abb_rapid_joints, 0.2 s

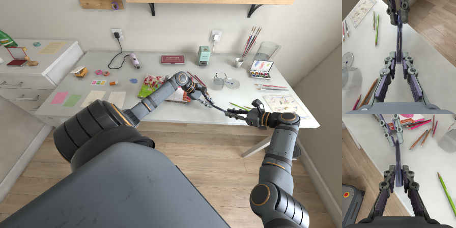R joints 43 -16 47 47 -86 91, 592 128 65, -7 85 -51, 99 11 6, 15. L joints 10 34 93 78 -71 91, 568 239 63, 45 -67 -59, -88 -21 -43, 12. Torso joints 618. Camera 103 56 592, 39 43 -82, 74 -67 0
T_ROB_R: MoveAbsJ [43.5,-16.0,47.3,47.3,-85.5,90.9], vmax, fine, tool0;
T_ROB_R: g_MoveTo 15.1;
T_ROB_L: MoveAbsJ [10.2,34.1,93.3,78.0,-70.8,91.0], vmax, fine, tool0;
T_ROB_L: g_MoveTo 12.3;
Set_torso [617.8];

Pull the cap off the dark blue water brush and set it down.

T_ROB_R: MoveAbsJ [40.1,-15.6,53.7,45.7,-85.0,94.0], vmax, fine, tool0;
T_ROB_R: g_MoveTo 0.0;
T_ROB_L: MoveAbsJ [8.0,36.1,95.8,76.9,-68.8,94.5], vmax, fine, tool0;
T_ROB_L: g_MoveTo 0.3;
